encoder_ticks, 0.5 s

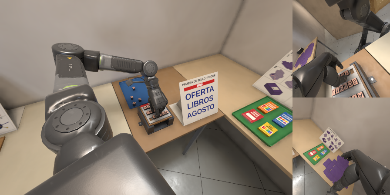R joints 133 21 -81 42 -94 101 -159, 539 -216 647, 0 0 -100, 100 0 0, 96, tips 15 -12 123, 21 106 124, 4 106 125, -13 107 122, -28 104 102. L joints 88 84 -105 112 122 -67 -85, 294 322 128, 0 0 -100, 19 98 0, 13, tips 15 -27 124, 16 -64 125, 7 -45 64, -10 -43 57, -22 -41 52. Torso joints 381. Base. Head 52 47. Camera 41 65 623, 42 54 -73, 79 -61 0
3557,2285,1122,2526,973,3196,240,96,15,-12,123,21,106,124,4,106,125,-13,107,122,-28,104,102,3052,3003,856,3327,3433,1288,1086,13,15,-27,124,16,-64,125,7,-45,64,-10,-43,57,-22,-41,52,381,0,0,2048,2643,2578

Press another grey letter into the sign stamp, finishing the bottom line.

3557,2286,1122,2527,973,3196,241,96,15,-12,123,21,106,124,4,106,125,-13,107,122,-28,104,102,3036,3121,873,3388,3377,1425,1311,14,15,-26,124,15,-67,125,7,-44,72,-10,-40,65,-22,-40,58,381,0,0,2048,2642,2578
